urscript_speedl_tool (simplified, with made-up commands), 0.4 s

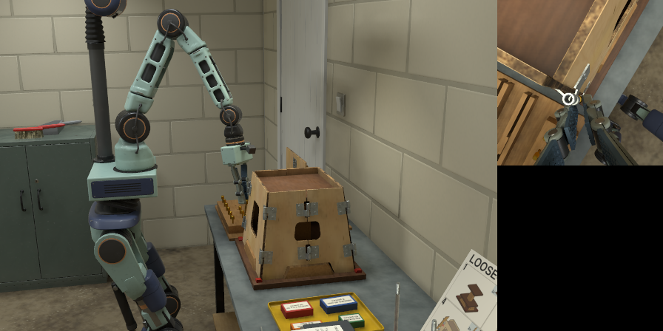R -27 565 1774, 13 99 -11, -58 -2 -81, 11. Base. Camera 742, 0 25 97, 100 2 0

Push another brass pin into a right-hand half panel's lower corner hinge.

speedl(in_tool([-0.008, -0.001, 0.015, 0.00, 0.00, 0.00]), a=5)
rq_move(254)
set_base([0.000, 0.000, 0.000])
